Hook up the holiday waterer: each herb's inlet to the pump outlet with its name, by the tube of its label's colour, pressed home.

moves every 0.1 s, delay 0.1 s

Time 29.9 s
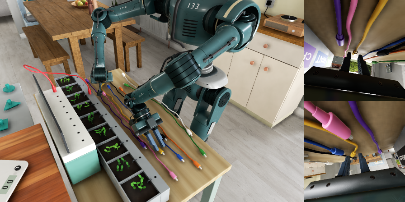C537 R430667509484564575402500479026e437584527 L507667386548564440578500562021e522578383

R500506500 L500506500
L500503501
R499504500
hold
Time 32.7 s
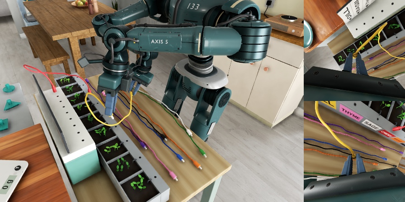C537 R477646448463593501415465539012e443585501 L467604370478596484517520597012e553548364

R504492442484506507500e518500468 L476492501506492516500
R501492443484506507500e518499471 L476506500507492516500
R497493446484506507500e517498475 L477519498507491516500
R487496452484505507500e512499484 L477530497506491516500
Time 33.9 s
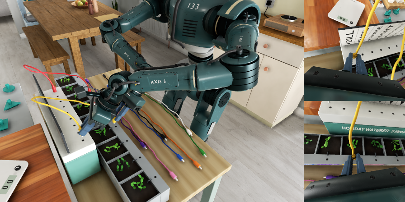C537 R463643404441574468432476569012e455585482 L444624368437577489484500599012e552566363

R500500500
hold
hold
hold
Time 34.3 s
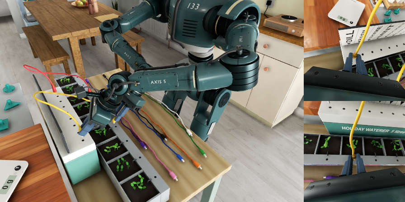C537 R463643404441574469432476569012e455585482 L444624368437577489484500599012e552566363

hold
hold
hold
hold
R500500500498500498500 L500501499
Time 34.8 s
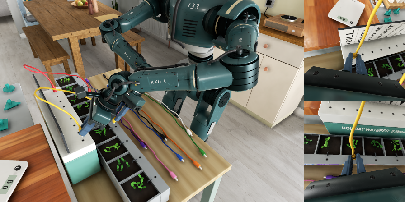C537 R463643404441574469432476569012e455585482 L444624368437577489484500599012e552566363

R501500500495500495500 L499502498
R502501499492500493500 L499504498
R502503499491500492500 L499506499
R501505499493500494500 L500507500
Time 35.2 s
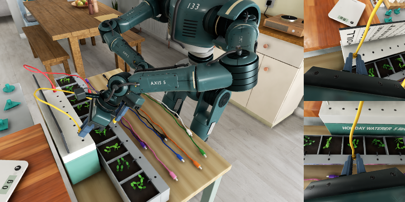C537 R463643403446576464431485571012e453587485 L444625367437577489484500599012e552566363

R500507499497500497500 L500507500
R500507500499500499500 L500508500
R500507500 L500509500
R500508500 L501512500
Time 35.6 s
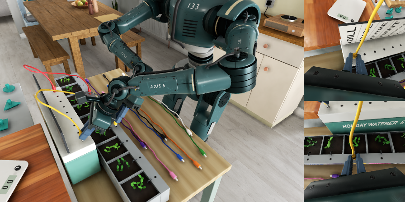C537 R464646403450576459430493572012e451589488 L443628367437577489484500599012e551568363

R500510500 L500515500501500499500
R501512500501500499500e501501499 L500515500501500498500
R501513501502500498500e501502499 L500516500
R501513501 L500515500
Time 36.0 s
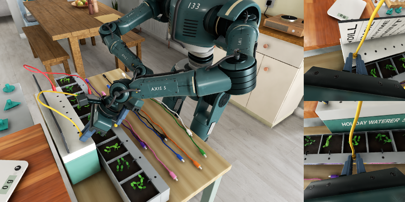C537 R464648403450576458431493572012e452590488 L444629367436576489484500599012e551569363

R501512501
L501512501501500497500
hold
hold
hold
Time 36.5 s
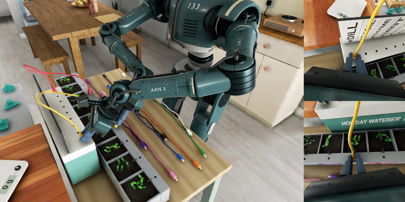C537 R464649403450575458431494572012e452591488 L443630367436576489483500599012e551570363

hold
R501513501503499497500 L501510501e497499501
L500508500500500498500e497498501
R501513501 L500505500500500499500e500498500
R502513502 L500502500500500500500
R502514502 L500501500
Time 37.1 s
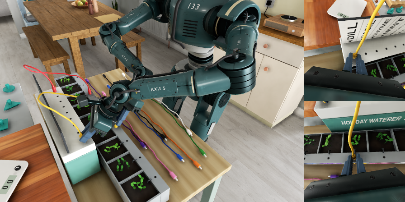C537 R464649403450576458430494572012e452591488 L443630367436576489483501599012e551569363

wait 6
R502515502
hold
R502516502
hold
R502517502
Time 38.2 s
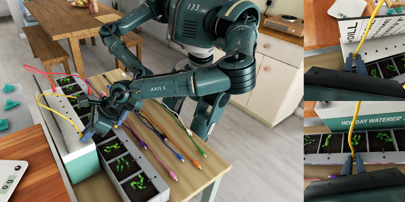C537 R464649403450575458430494572012e452592488 L443630367435575488483501599012e551569363

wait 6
R502512501503500498500
R501508501502500499510 L500501500500500500510
R501505500501500499500
R499499499500500500500
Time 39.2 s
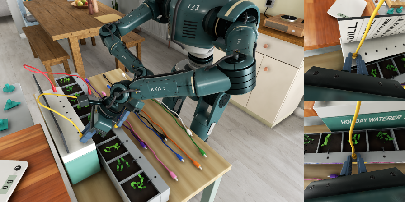C537 R464651403450576458430494572020e452592488 L444630367435575488483501599019e551569363

R499495500
R500497501 L500498500
R504496503 L502491500
R510493508e499495501 L505482501
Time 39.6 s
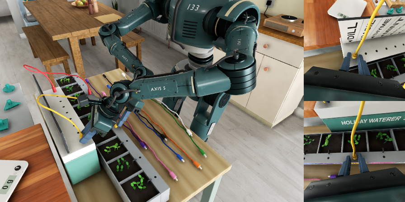C537 R464649403450575458431494572022e452592488 L444630367436576488483501599022e551569363

R521493516e499496501 L511471502499500499500
R530495523502498500500e500500501 L516463502499501498500
R535498530507496499500e500502501 L520457503497504494500
R533499535511494498500e499499501 L522453503495506491500
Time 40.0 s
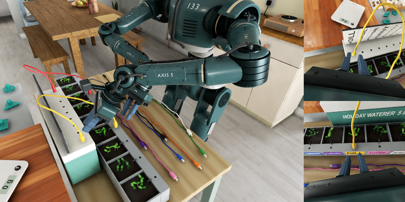C537 R474646411451577459429492570022e451591489 L449616368437577488484502599022e556562361

R524501538514492498500e495497505 L525453503494507488500
R514503540515490498500e492495510 L527455503494508486500
R505504541516490498500 L530462502494509485500
R499504540517490498500 L532471501493509485500
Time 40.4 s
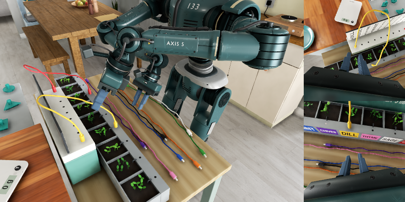C537 R483647428458585469420481558022e449590491 L460596369450586487497513599022e561551361

R498505538517490498500 L533485500493509485500
R498506537517491498500 L533497499493509484500
R498506535517491498500 L535507498493509484500
R499506533516490498500 L537511498493509485500
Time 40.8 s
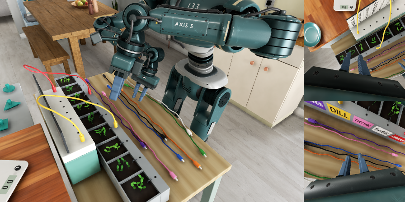C537 R482649445463592486413471539022e445587498 L475590369469594484514522597022e565545362

R500505531516490498500e495493507 L539514499493509485500
R501505529516490498500e496493504 L539517499494509485500
R501506528517491498500 L539521498494509485500
R501506527517491498500 L539525497493509486500
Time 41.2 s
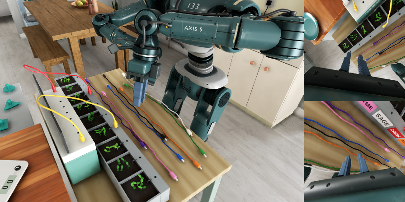C537 R482651458467594503407467518022e442585501 L492597369487597477533526591022e571545361

R500505524516490498500 L537527497493509486500
R499505523516490498500 L535529497493508485500e507506498
R497505522516491498500 L533532497493508485500e503505499
R497505522516490498500 L531534496493509485500e502507498
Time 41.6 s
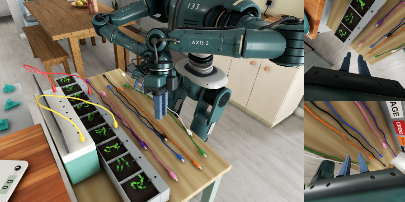C537 R482653469468592521405468496022e442584502 L508609368505594468550526583022e576549360

R497505522516490498500e501490492 L530535495494509485500e499510498
R498505523516490498526e502487489 L530535495494509486526e497511499
R499504526516491498500 L529536494493509486500
R500504528517491498500 L528536494493509486500
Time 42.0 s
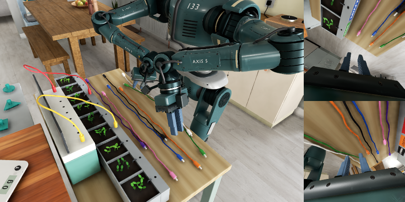C537 R481656479466586538407474475032e442581499 L521625365519588457566521572026e576552360

R496504527517490498500 L525535494493509485500
R489504523516490498500 L520535494493509485500
R474504513515491498500 L509535496494508486500
R461504503515491498500 L499533497494508487500
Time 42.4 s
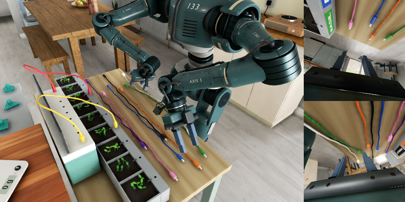C537 R477657489462576552411486456048e443583499 L530640363532577445578512561048e570559359

R452503494513492498500 L488528498495507489500e458515508
R448502487511493498500 L481523500496506491500
R447501483508495499500 L477520501496505493500
R449501481506496500500 L476518501497503495500
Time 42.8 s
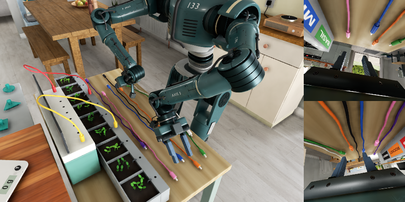C537 R456658486458567561416497445048e442579500 L525652362537567436585502552048e553566362

R455501482 L476514501499502497500
R463501485501498500500 L480511501
R479501491e501497496 L489506501
R493500496 L497502501
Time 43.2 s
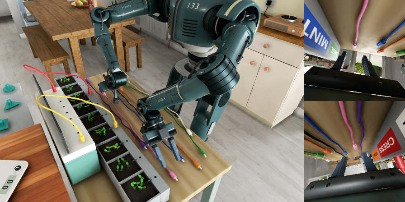C537 R438659479456564563418500443048e442577499 L515658363539564434586500550048e542572367

hold
hold
hold
R499503502500500500472 L501503497500501500474
R498506505 L502506494500502500500
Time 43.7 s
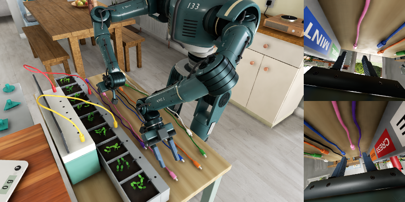C537 R438659478456564563418500442048e442576499 L515658363538565434586500550048e541573367

R496510508 L504510491500503500500
R494513510 L505514489e511512496
R495514508 L505515491500501500500e510514497
R497513505 L504515494e507515499
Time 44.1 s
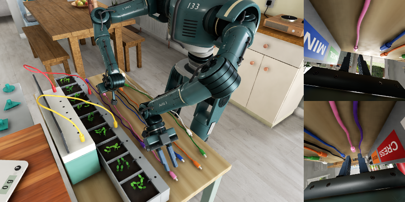C537 R436663481456564563418500442020e441578500 L517662359536565433588500547022e543575367

R499509503 L501513498e504515501
R500506501 L500511499e504513501
R501503500 L500506500
R502502501 L500503500
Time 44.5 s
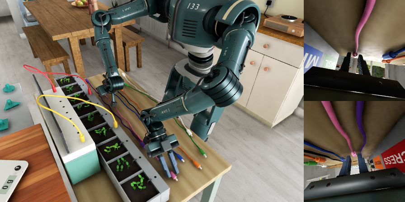C537 R435667483456564563418500442020e442581501 L517668358536565433588500547022e546582367

R502504501
R501506500500500500480 L500503500500500500478
R500505499
R499503500
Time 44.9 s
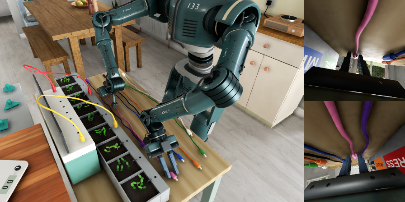C537 R436669483456564563418500442020e442582500 L517668358536564432588501547020e546582367

L501503500
hold
R498503499
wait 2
R498499499 L501499500
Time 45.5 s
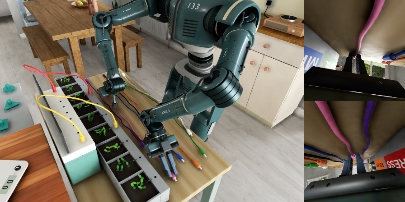C537 R436669483456564563418500443013e442582500 L517668358536564432588501547012e545582367

R499495500 L501494500
R505488504499501500500 L502484501501500501500
R515483508498502500500 L505476503501499502500
R529484515495503500500e493487513 L510471506502497505500
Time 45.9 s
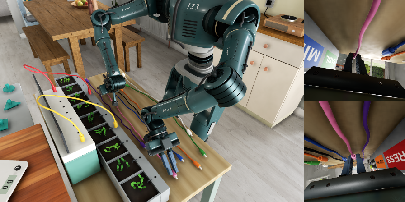C537 R437665484456565562418499443012e441580502 L518664358535565433588501547012e547580366

R540488521491506501500e492490518 L513468508504495507500
R546490524489508501500e493495519 L515464509505493510500
R546491522487509501500 L513460508506492511500
R540492515486510501500 L509457506506491512500
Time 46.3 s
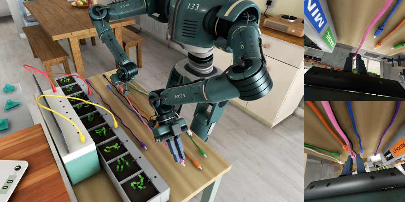C537 R455660493460573556413491451012e438576509 L524649362532573440584509554012e559571361

R533495507485510501500 L504455504506490513500
R524497498485510501500 L496454502507491513500e533480498
R517498492485511501500 L489455500507491513500e524480500
R512498485485511501500 L481457499507491513500e515482501
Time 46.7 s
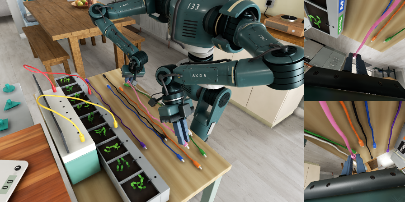C537 R468658495466583544407480468012e437577515 L524629363523584452573518566012e576562359

R509498481485510502500 L475459499507491513500
R508497476485509502500 L468461500507491513500
R507495473484510501500 L463463502506491513500
R506494469484510501500 L460466506506491514500
